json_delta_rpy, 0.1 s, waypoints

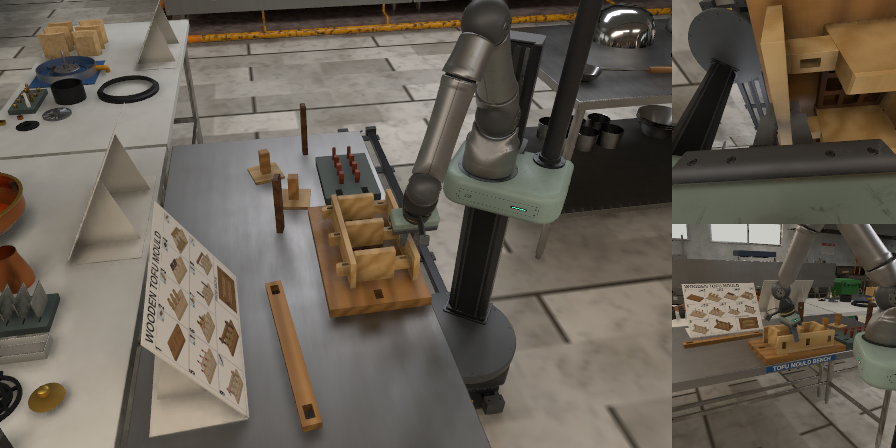R 378 -111 90, -28 -20 -94, 59 -81 0, 14. Base. Camera 1421 211 969, -71 -36 -61, -45 90 -1

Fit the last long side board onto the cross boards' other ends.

{"arm": {"position": {"x": 1.2, "y": -2.3, "z": 1.0}, "rotation": {"roll": -0.1, "pitch": -0.3, "yaw": 0.2}, "grip": 0.00}, "base": {"forward": -0.1, "left": -0.1, "turn_left": 0.0}}
